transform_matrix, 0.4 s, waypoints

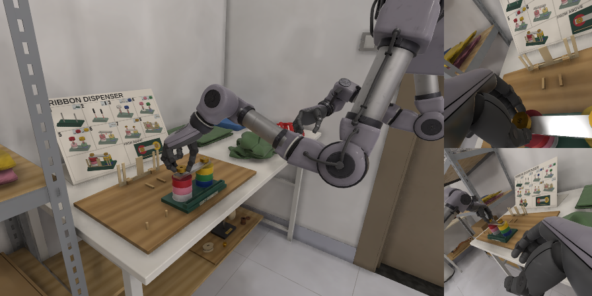R 271 -42 175, -30 82 -50, 94 34 0, 29, tips 15 25 125, 22 69 126, 5 69 125, -13 70 122, -33 70 109. L 488 400 123, 2 -1 -100, -87 -49 -1, 22, tips 15 -24 124, 22 -61 125, 5 -61 125, -12 -43 56, -28 -40 51. Base. Camera 17 890 437, 52 -78 -35, -82 -57 3
right matrix: -0.172 0.940 -0.296 0.271 0.468 0.342 0.815 -0.042 0.867 0.002 -0.498 0.175; gripper: 0.029; thumb: 0.015 0.025 0.125; index: 0.022 0.069 0.126; middle: 0.005 0.069 0.125; ring: -0.013 0.070 0.122; little: -0.033 0.070 0.109
left matrix: 0.495 -0.869 0.020 0.488 -0.869 -0.495 -0.006 0.400 0.015 -0.014 -1.000 0.123; gripper: 0.022; thumb: 0.015 -0.024 0.124; index: 0.022 -0.061 0.125; middle: 0.005 -0.061 0.125; ring: -0.012 -0.043 0.056; little: -0.028 -0.040 0.051
base: 0.000 0.000 0.000

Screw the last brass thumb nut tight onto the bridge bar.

right matrix: -0.171 0.940 -0.294 0.271 0.470 0.340 0.814 -0.042 0.866 0.001 -0.500 0.174; middle: 0.005 0.068 0.125; little: -0.033 0.071 0.109
left matrix: -0.183 -0.983 0.000 0.488 -0.983 0.183 0.003 0.399 -0.003 0.000 -1.000 0.123; gripper: 0.007; thumb: 0.016 -0.037 0.122; index: 0.022 -0.057 0.123; middle: 0.005 -0.056 0.123; ring: -0.011 -0.041 0.057; little: -0.027 -0.040 0.051
base: 0.000 -0.001 0.000
